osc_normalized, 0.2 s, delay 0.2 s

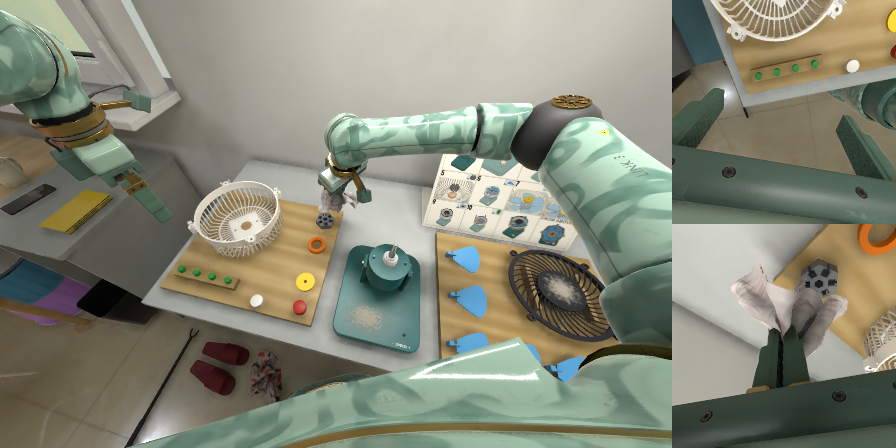R 564 -123 948, 38 -2 -93, -45 87 -20, 2. L 484 250 1079, -1 0 -100, -78 -62 0, 110. Base. Camera 139 -17 1366, 59 -13 -79, -22 -98 0

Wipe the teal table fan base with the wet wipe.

[-0.334, 0.098, -0.005, -0.131, 0.128, 0.161, 1.00, 0.000, 0.000, 0.000, 0.000, 0.000, 0.000, -1.00, 0.000, 0.000, 0.000]
